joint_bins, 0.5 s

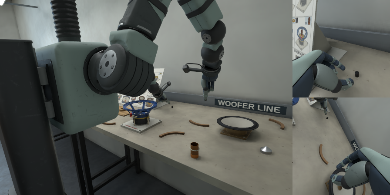R joints 157 5 -18 124 -28 -3 -33, 470 -227 177, -1 2 -100, 91 41 0, 8, tips 13 25 104, 13 53 105, 6 37 62, -8 34 56. L joints 94 14 61 67 49 36 34, 704 135 51, 55 -33 -77, -52 -85 -1, 14, tips 13 -21 105, 13 -58 105, 5 -36 63, -9 -33 55. Torso joints 742. Base. Camera -172 -507 351, 70 67 -23, 68 -73 -7

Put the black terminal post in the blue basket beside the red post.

126 128 126 128 129 132 125 25 128 128 128 128 128 128 128 128 128 128 128 128 126 126 128 122 129 127 129 46 128 128 128 128 128 128 128 128 128 128 128 128 128 128 128 128
